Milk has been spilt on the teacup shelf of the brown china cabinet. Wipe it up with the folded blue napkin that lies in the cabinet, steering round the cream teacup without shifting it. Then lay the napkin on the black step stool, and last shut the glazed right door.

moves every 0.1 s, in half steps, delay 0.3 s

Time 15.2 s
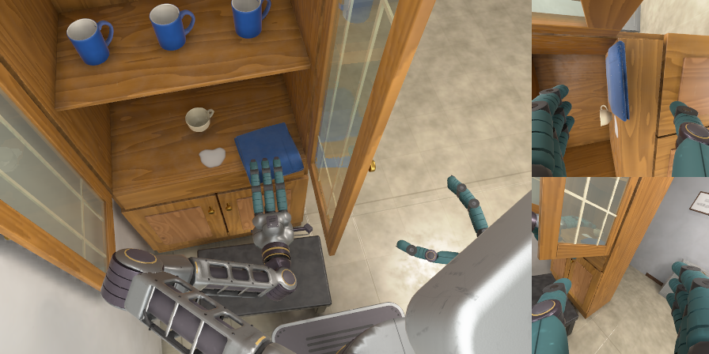C563 R617802370431512572563461567202t500381732i537616735m500616735r463616735e728694315 L495825405489524597503597476202t500620732i537383735m500383735r463384735e425729306

L504500511500502500500t500495500i500505500m500505500r500504500
L507502523500504500500r500505500
L508502529500506500500t500496500i500505500m500504500r500505500
L509504527500506500500t500497500i500504500m500504500r500504500
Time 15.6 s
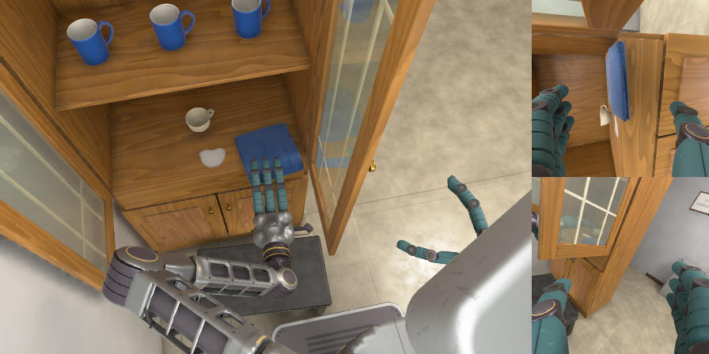C563 R617802370431512572563461567202t500381732i537616735m500616735r463616735e728694315 L495825405489524596503597476202t500620732i537383735m500383735r463384735e425728307

L509502527500506500500t500497500i500505500m500504500r500504500
L511502529500506500500t500497500i500504500m500504500r500504500
L509502527498506499500t500497500i500504500m500504500r500504500
L509502527498506499500t500497500i500504500m500504500r500504500
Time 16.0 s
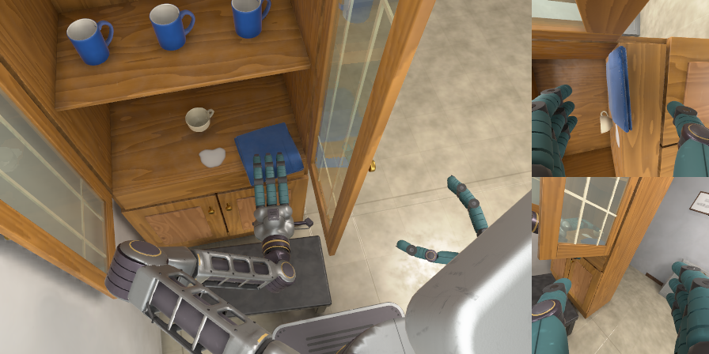C563 R617802370431512572563461567202t500381732i537616735m500616735r463616735e728694316 L497826412493523597501597477194t500613732i537391735m500391735r463391735e427727310

L509502527499506502500t500497500i500504500r500504500
L509502527499506502500t500497499i500504499m500503499r500504499
L508502526498506499500t500496499i500504499m500503499r500503499
L507502521498504499500t500496500i500504500m500504500r500504500
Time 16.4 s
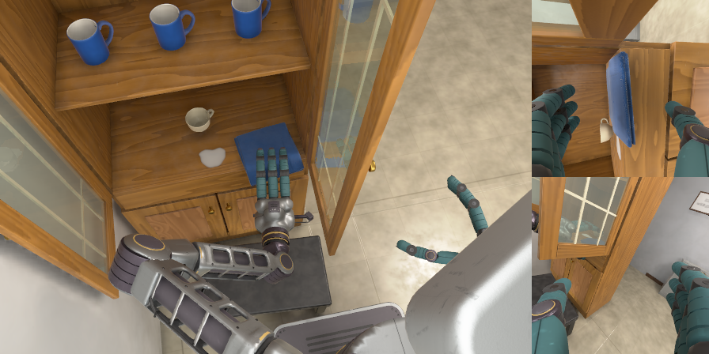C563 R617802370431512572563461567202t500381732i537616735m500616735r463616735e728694315 L500827419497524597501597476185t500609732i537397735m500396735r463397735e429725313

L504500511t500496500i500505500m500505500r500505500
L503500502500502500500t500496500i500506500m500505500r500505500
Lt500496500i500505500m500505500r500505500
Lt500496500i500506500m500505500r500505500
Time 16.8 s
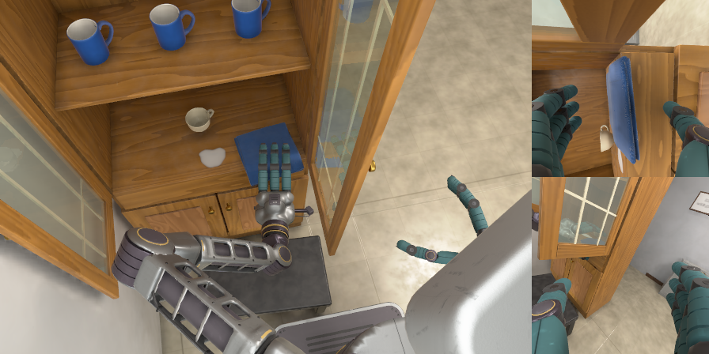C563 R617802370431512572563461567202t500381732i537616735m500616735r463616735e728694315 L502827424500524597500597476175t500604732i537403735m500401735r463402735e431724317

Lt500496500i500506500m500505500r500505500
Lt500496500i500506500m500505500r500505500
Lt500496500i500506500m500505500r500505500
L500500497t500496499i500506500m500505500r500506500
